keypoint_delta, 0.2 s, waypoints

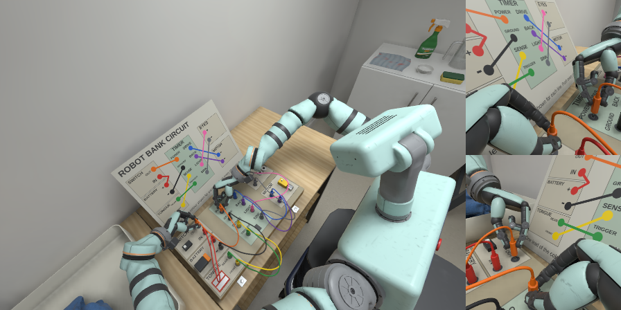R -99 660 324, -15 72 -68, -97 1 23, 2, tips 13 28 104, 14 48 105, 5 37 55. L -182 657 269, 66 73 19, 25 2 -97, 2, tips 13 -28 104, 14 -48 105, 5 -38 53. Base. Camera 1568, -7 77 64, 100 9 0

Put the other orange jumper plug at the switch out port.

R500500500495501501504501499t500505499i501495498m500500500 L500501500499499504501499495t501488496i502512495m500500500 B500500500
